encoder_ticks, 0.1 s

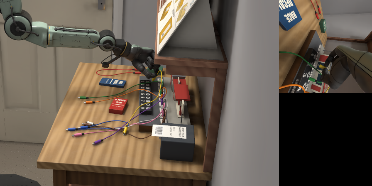R joints -4 6 79 4 -23 -72, 709 23 90, 65 -49 -59, 60 80 -1, 0, tips 23 42 129, 26 65 131, 8 54 76, -14 52 68. Torso joints 794. Camera 402 -1720 866, 12 89 -44, 99 -11 5
2001,2119,2946,2098,1781,1233,0,23,42,129,26,65,131,8,54,76,-14,52,68,794

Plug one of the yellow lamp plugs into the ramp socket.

2026,2174,2862,2164,1807,1158,0,23,49,126,26,57,127,8,54,76,-14,52,68,794
